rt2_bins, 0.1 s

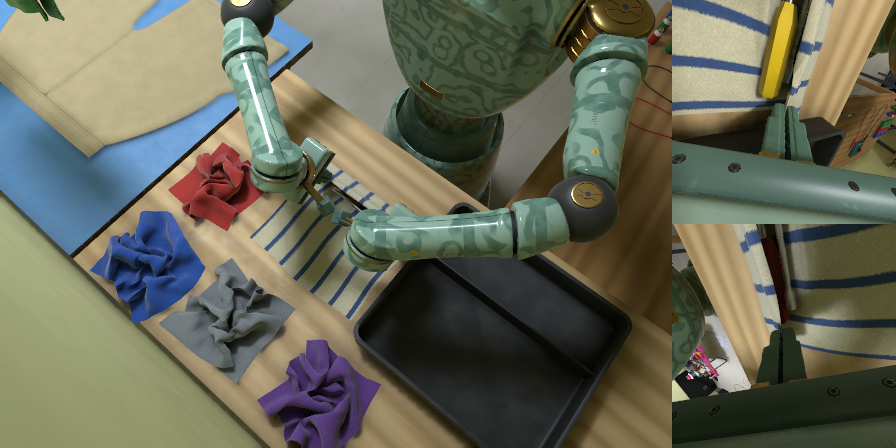R 481 -30 45, -53 1 -85, 85 0 -53, 2. L 483 166 46, -52 1 -85, -85 1 52, 2. Base. Camera 856 304 933, -32 -26 -91, -65 76 1

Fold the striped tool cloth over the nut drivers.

0 128 128 128 128 128 128 255 128 128 128 128 128 128 242 128 128 128
